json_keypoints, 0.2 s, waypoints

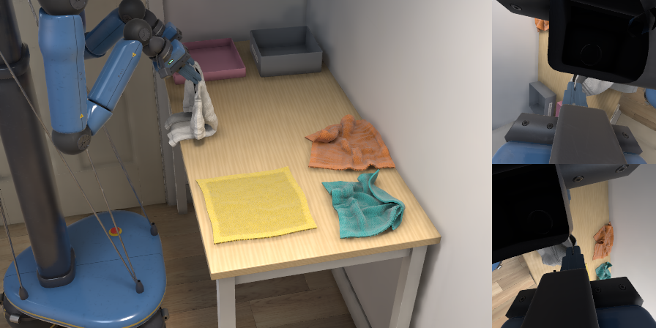R 388 -50 201, 67 13 -74, 74 0 67, 2. L 383 47 201, 67 -12 -74, -74 0 -67, 3. Base. Camera 200 -1659 1093, 16 79 -60, 98 -21 0
{"right": {"points": [308.3, -65.0, 289.7, 379.8, -49.9, 193.8, 396.5, -49.9, 208.8]}, "left": {"points": [303.0, 61.1, 289.4, 374.5, 46.8, 193.4, 391.3, 46.9, 208.5]}, "base": [0.0, 0.0, 0.000]}

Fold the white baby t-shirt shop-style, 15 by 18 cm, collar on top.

{"right": {"points": [308.3, -64.9, 289.8, 378.9, -49.9, 193.2, 397.1, -49.8, 209.6]}, "left": {"points": [303.0, 61.2, 289.5, 373.6, 46.7, 192.8, 392.0, 46.9, 209.3]}}
